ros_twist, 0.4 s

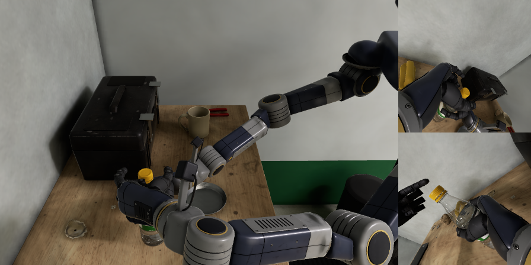R 732 252 111, 20 97 -10, 98 -20 0, 31, tips 17 22 122, 21 70 124, 4 67 125, -12 73 121, -27 89 109. L 720 260 249, 2 -97 -26, -100 -2 0, 49, tips 15 -3 125, 15 -90 126, 6 -44 74, -10 -40 66, -22 -39 59. Camera 617 720 663, -1 -82 -57, -100 1 0

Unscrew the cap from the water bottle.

right_twist: {linear: {x: 0.000, y: 0.000, z: 0.000}, angular: {x: 0.00, y: 0.00, z: 0.00}}
right_gripper: {position: 0.016}
right_thumb: {thumb_x: -0.002, thumb_y: -0.007, thumb_z: 0.005}
right_index: {index_x: 0.000, index_y: 0.000, index_z: 0.000}
right_middle: {middle_x: 0.000, middle_y: 0.000, middle_z: 0.000}
right_ring: {ring_x: 0.000, ring_y: -0.004, ring_z: -0.001}
right_little: {little_x: 0.003, little_y: -0.005, little_z: 0.003}
left_twist: {linear: {x: 0.003, y: -0.031, z: -0.050}, angular: {x: 0.00, y: 0.00, z: 0.00}}
left_gripper: {position: 0.040}
left_thumb: {thumb_x: 0.000, thumb_y: -0.007, thumb_z: 0.000}
left_index: {index_x: 0.000, index_y: 0.008, index_z: 0.000}
left_middle: {middle_x: 0.000, middle_y: 0.000, middle_z: 0.000}
left_ring: {ring_x: 0.000, ring_y: 0.000, ring_z: 0.000}
left_little: {little_x: 0.000, little_y: 0.000, little_z: 0.000}
